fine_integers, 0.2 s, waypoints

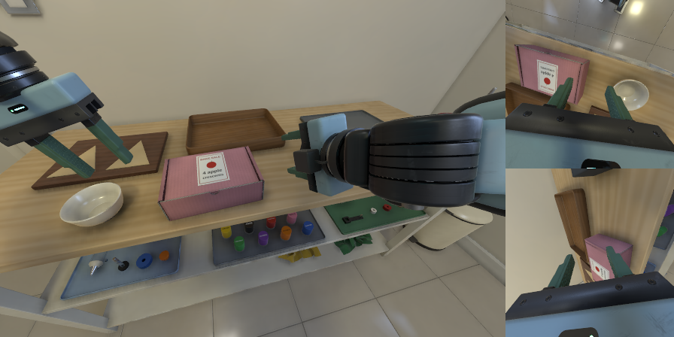R 520 -72 158, 77 34 -54, -49 -23 -84, 60. L 451 257 186, 6 -23 -97, -27 93 -24, 60. Base. Head 1 41. Camera 237 2 366, 75 2 -66, 2 -100 0
52049,-7174,15829,-18681,12007,-6596,5956,45095,25659,18622,-4285,30576,-3752,6022,0,0,0,225,7214

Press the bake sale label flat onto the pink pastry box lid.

51998,-7080,15787,-18710,12005,-6607,5956,45094,25552,18571,-4250,30572,-3741,6022,6,-9,1,187,7216
